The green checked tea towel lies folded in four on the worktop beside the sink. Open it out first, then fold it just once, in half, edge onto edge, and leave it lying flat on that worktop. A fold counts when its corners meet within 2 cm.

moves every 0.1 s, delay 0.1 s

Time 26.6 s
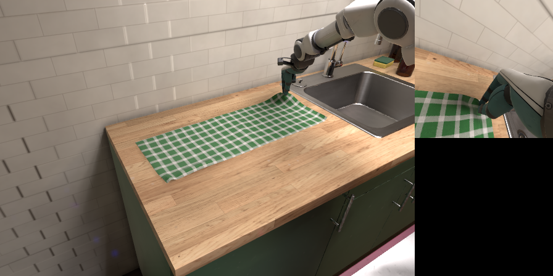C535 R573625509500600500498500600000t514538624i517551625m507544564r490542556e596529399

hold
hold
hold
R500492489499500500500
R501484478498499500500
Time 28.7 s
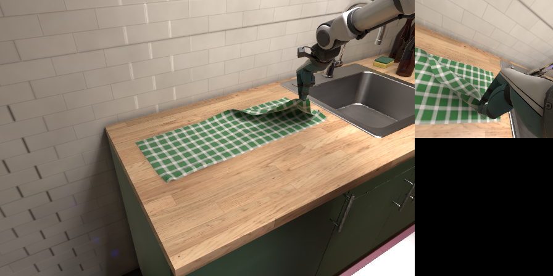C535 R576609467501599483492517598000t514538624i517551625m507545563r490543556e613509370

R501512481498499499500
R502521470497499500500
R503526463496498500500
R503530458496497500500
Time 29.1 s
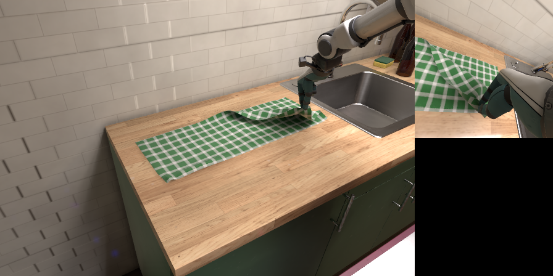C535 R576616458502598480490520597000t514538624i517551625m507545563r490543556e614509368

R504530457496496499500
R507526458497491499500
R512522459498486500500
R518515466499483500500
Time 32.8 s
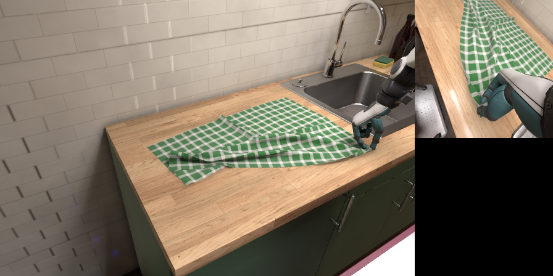C535 R622633430526593473416536541002t515534624i516560625m507542572r490541563e643503375

Ri500501500m500501501
Rr500500501
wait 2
R509499497498500500500t500490500i499509500
R517498495496500499500
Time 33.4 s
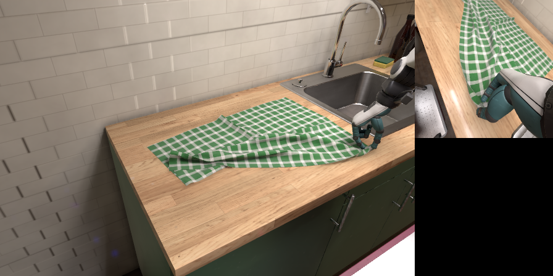C535 R622633430526593473416536541006t515532624i516562625m507544574r490540566e643503375

R521494494496500499500
R518487494i500503500
R508474494502497501500
R494464494506493502500
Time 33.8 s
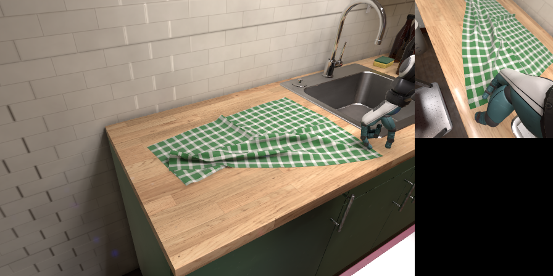C535 R630631428527591469416538539020t515522624i515571625m507544574r490540566e646502374

R478469494507488503500
R466478494505484504500
R460484495504483504500
R459485495504482504500
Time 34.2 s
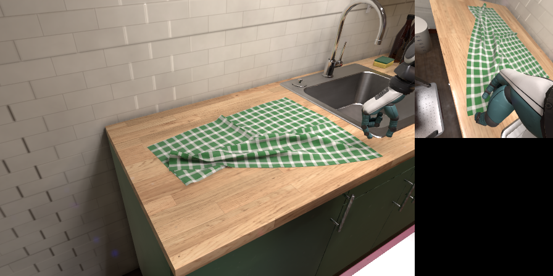C535 R622620427527594481410532529020t515522624i515571625m507544574r490540566e652500362

R459485494504482504500
R458485495504482504500
R457487494503482504500
R453488493503482505500
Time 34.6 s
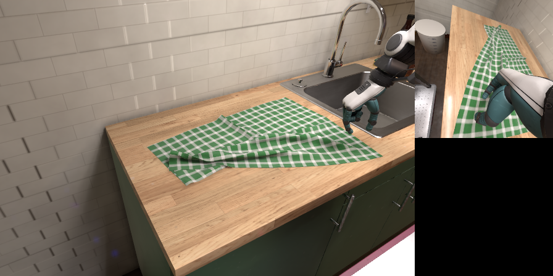C535 R605614426525596493404526506020t515522624i515571625m507544574r490540566e650500361

R449490493503483505500
R445491492502484505500
R444495491500486504500
R443498491499487504500
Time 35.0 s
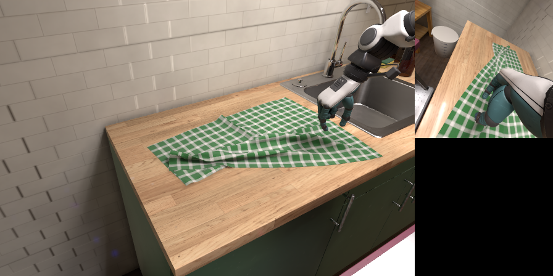C535 R584610423520598502404520482020t515522624i515571625m507544574r490540566e644501365

R444500491499489504500
R443501491499490504500e467509516
R444501490499490504500
R444501490499490503500
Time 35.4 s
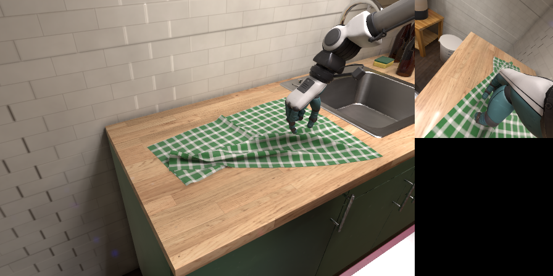C535 R560610420515599504407515466020t515522624i515571625m507544574r490540566e632504373

R444501491499490503500
R444502491499490504500
R444501491498490504500
R444501491498490504500
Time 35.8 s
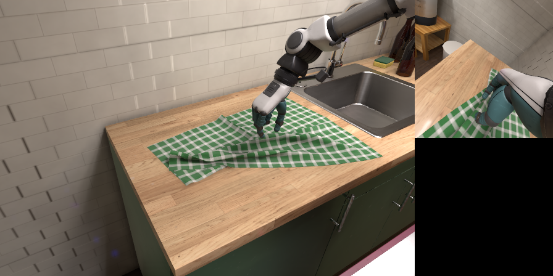C535 R537611416510599504413511452020t515522624i515571625m507544574r490540566e618509379

R445501492499490503500
R444502491499490503500
R444504492499491503500
R445507493499491503500e459532512
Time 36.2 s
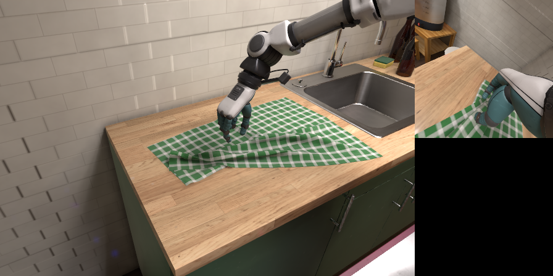C535 R513612413506600503421507440020t515522624i515571625m507544574r490540566e603518386

R445511494499491503500e457536511
R446513495499492503500
R449515496499493503500
R452515496499493502500
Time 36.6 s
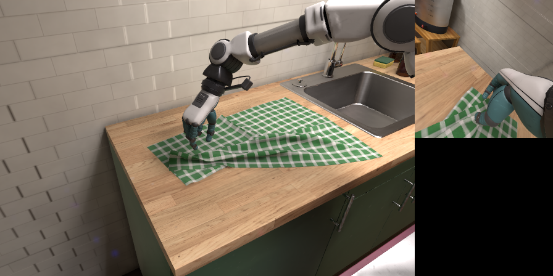C535 R490617411502600502429503430020t515522624i515571625m507544574r490540566e586533391

R462512497499495501500
R474508498499497501500
R487503499
R496500499500499501500
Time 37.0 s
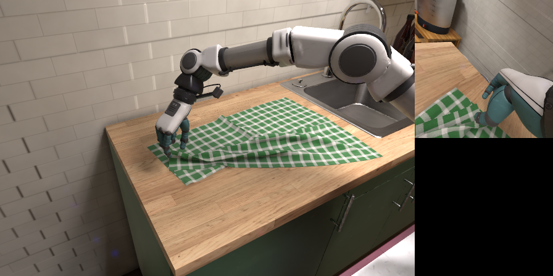C535 R473623410501600500434501425020t515522624i515571625m507544574r490540566e573550394

hold
hold
hold
hold
hold
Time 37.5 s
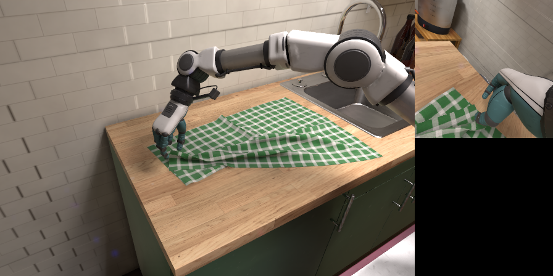C535 R472623410500600500435500424020t515522624i515571625m507544574r490540566e572551394

R501498500
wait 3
R501508499500499500500
R500518498500497501500
R500523498500496501500
R499520498500497501500
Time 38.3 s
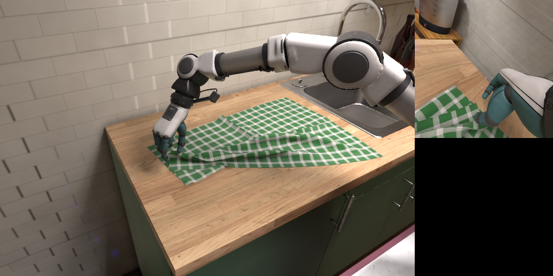C535 R472627410500600500436500423020t515522624i515571625m507544574r490540566e571553395

R500517499500498500500
R500513499
hold
R501501500
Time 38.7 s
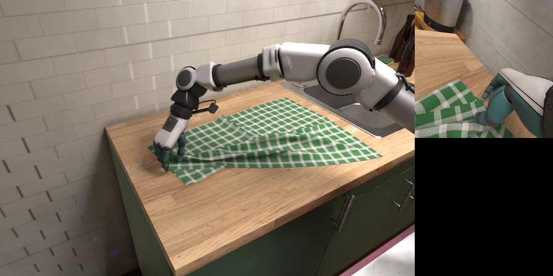C535 R472634409500600500439500421020t515522624i515571625m507544574r490540566e570557397

hold
hold
R501500499t500504500i500496500
hold
Ri500496500
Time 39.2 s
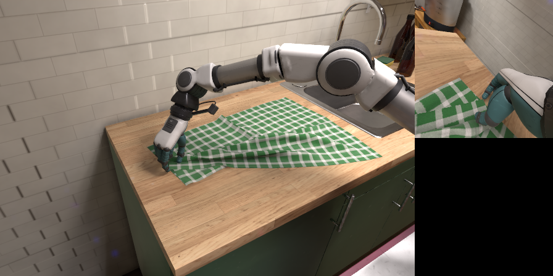C535 R472635409500600500439500421018t515523624i515569625m507544574r490540566e570557397

Rt500504500i500496500
Ri500496500
Ri500496500
Rt500504500i500495500
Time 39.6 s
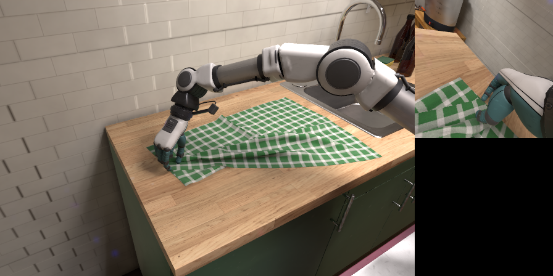C535 R472635409500600500439500421013t514526624i515565625m507544574r490540566e570557396

Ri500495500
Rt501504500i501495500
Rt501504500i501495500
Rt501504500i501495500
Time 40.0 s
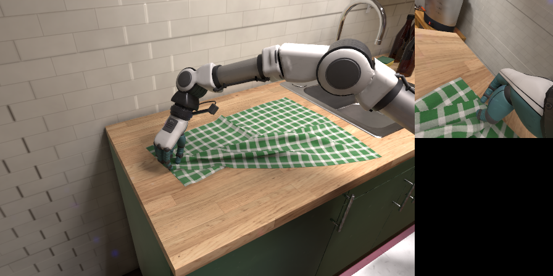C535 R472635409500600500439500421008t514529624i516559626m507544574r490540566e570557396

Rt500505500i500495500
Rt500505500i500495500
Rt500505500i500494500
Rt501506500i501494499
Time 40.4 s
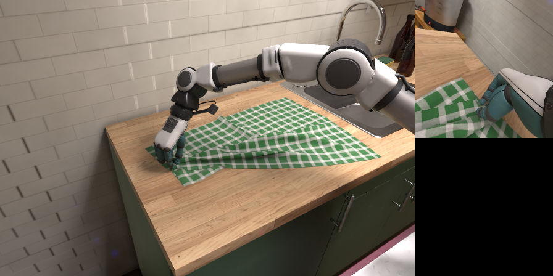C535 R472635409500600500439500421002t514532625i516554626m507544574r490540566e570557397

Rt501507500i501493498
Rt501507500
Rt501505499i500499500
Rt501510497i501492497m500500499r500500499
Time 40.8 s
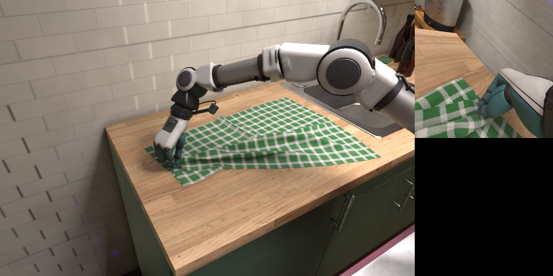C535 R472634409500600500439500421000t514535626i517550625m507544574r490540566e570557396

Rt502517494i503486494m500500497r500500497
Rt503522492i504481491
Rt502523492m500500497r500500497
Rt504520493m500500497r500500497
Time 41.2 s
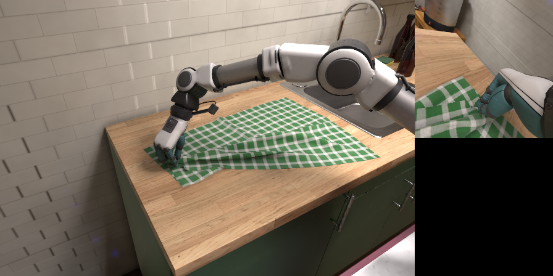C535 R472635409500600500439500421000t512538624i519545624m507544571r490540563e570557396

R501495499m500500497
R501488498m500500497r500500497
R501481495m500500497r500501497
R502477492m500500497
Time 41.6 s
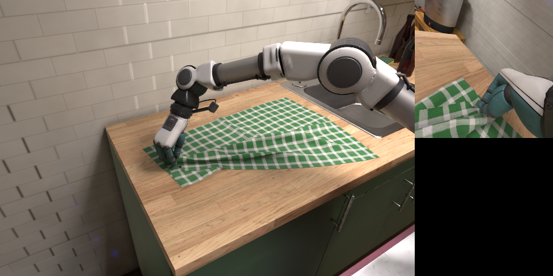C535 R472632409500600500439500421000t510539624i518545623m507544568r490540560e570556396

R503477491m500500497r500501498e503489492
R503482493m500500497r500501498e502491492
R502489495i502488495m500501498
R501495498m500501498r500501499
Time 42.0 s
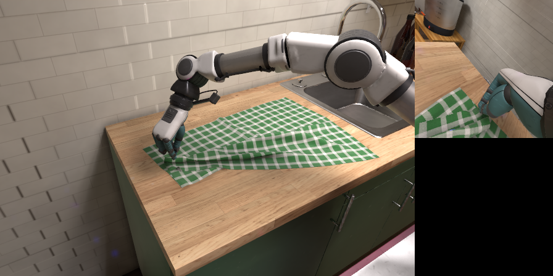C535 R472624406499600500439500421000t510540624i518545624m507544564r490542557e571551393

R501498499t506513496i501492497r500501499
Rt505505499i499500500m500500502r500500501
Rt504501500i499504501m500499505r500499504
Ri500505501m500499507r500498506
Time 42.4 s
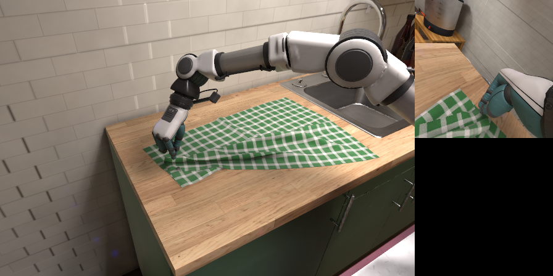C535 R472624406500600500439500421000t511539624i517547624m507545564r490542557e572551393

Rt503501500m500499506r500499506
Rt503502499m500500505r500499504
Ri500503501r500500503
Rt503503499
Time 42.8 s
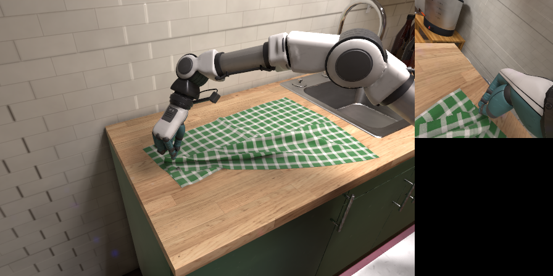C535 R472624406500600500439500421000t511538624i518548624m507544572r490540563e572551393

Rt503504499i500501500
Rt503505499m500500499r500500499
Rt503504499
hold
Rr500500499
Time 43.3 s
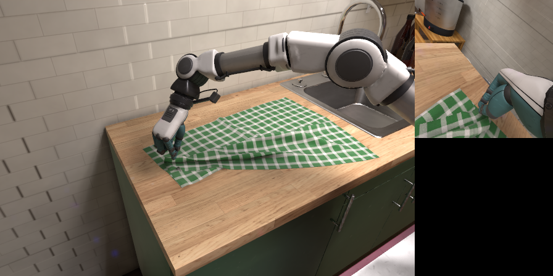C535 R472624406500600500439500421000t512538624i518547624m507544571r490541563e572551393

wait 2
Rt502504499i500502501m500500499
hold
Ri500502500
Rt502504498r500500499
Rt502503499m500500499e502502507
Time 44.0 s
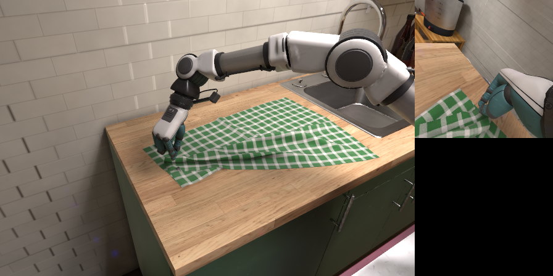C535 R472624406500600500439500421000t512539624i518548625m507544570r490541563e572551393

Ri500501500e505503515
Rt502504499e507505520
Rm500500499r500501499e508506521
Re508507522
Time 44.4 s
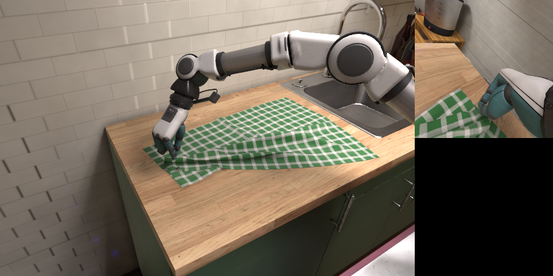C535 R472624406500600500439500421000t512538624i518547624m507544570r490541562e574551398

Ri500502500e508509521
Rm500500499r500500499e507510521
Ri501502500e506512520
Re506513520
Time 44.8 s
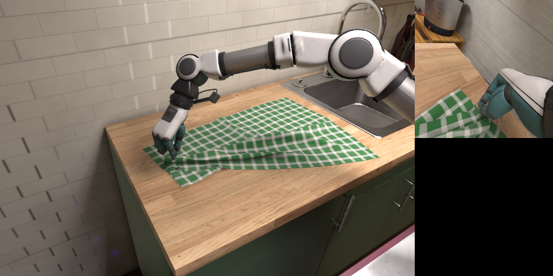C535 R472624406500600500439500421000t512538624i519547624m507544569r490541561e577554406

Re507516523
Rt502504499e507518524
Re504517518
R501499499499501500500e504516516
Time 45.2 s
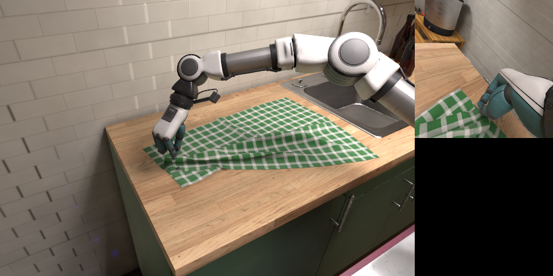C535 R472624406500600500439500421000t512538624i519547624m507544568r490541560e580559414

R501500500499506500500t502500499i500506501m500500501r500500501e507506512
R501500500500512500500t501493500i499513502m500500504r500499503e511493507
R502499499501516500500t501488500i499519502m499500506r500499505
R502499500500518500500i497519501
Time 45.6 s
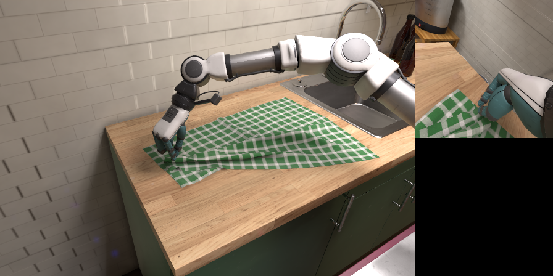C535 R473624406500600500430500428000t513535623i519552626m507544571r490541562e583561419

R502499500500518501500t501494500r500500503
R501500500500518501500i498505499m500500501
R501500499500518500500
R501500499500518500500t501501501
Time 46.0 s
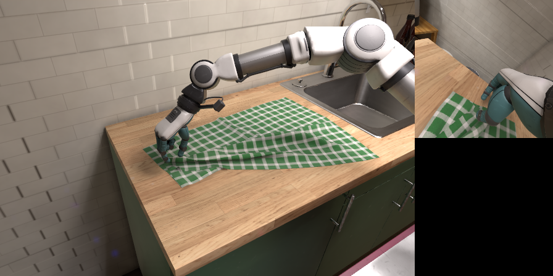C535 R473625406499600499414499449014t514526624i516567626m506544574r490540566e588553418

R502500499501518500500i499500500
R502500500501518500500
R502500500500518500500i499500500
R501500500500518501500
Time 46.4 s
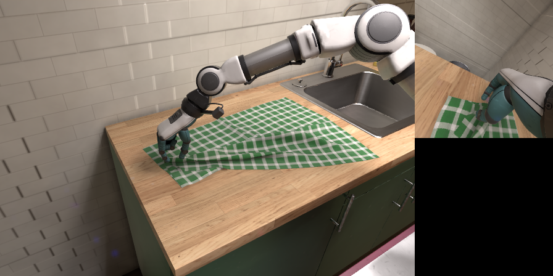C535 R473626407500600500404500473013t514527625i516567626m506544575r490540566e589544411

R501500499501518500500
R501500499501518500500
R501499500500518500500
R502500500500518500500
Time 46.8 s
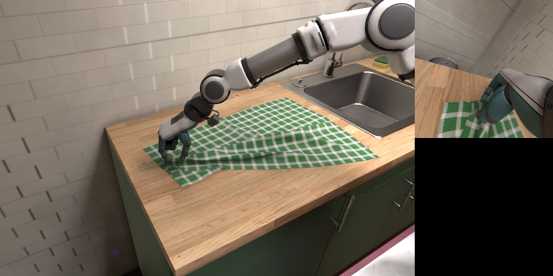C535 R474626407499600500400499499013t514527625i515567626m506544575r490540566e588536400

R502499499501518500500
R502500499501518500500t501501500
R501499500501518501500
R502501500500518500500
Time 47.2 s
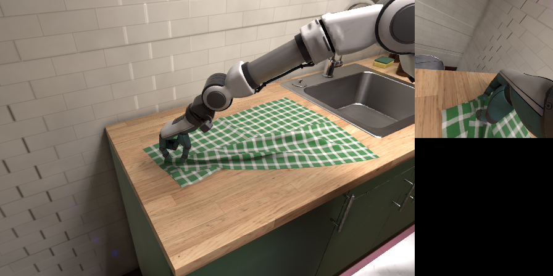C535 R474627407499600500403499525013t515528625i515567626m506544575r490540566e585531386

R501500499501518500500
R501500500501518500500
R501499499501518500500
R502500500500518500500
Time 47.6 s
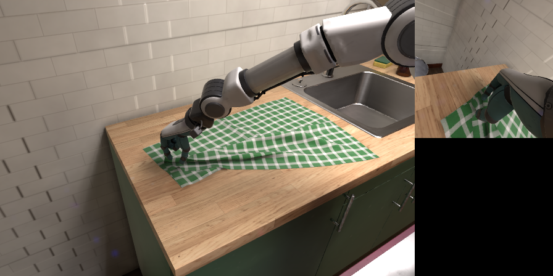C535 R474628407499600500413499549012t515528625i515567626m506544575r490540566e581530371

R502500499500516500500
R502500500501515500500
R501499500501510500500
hold
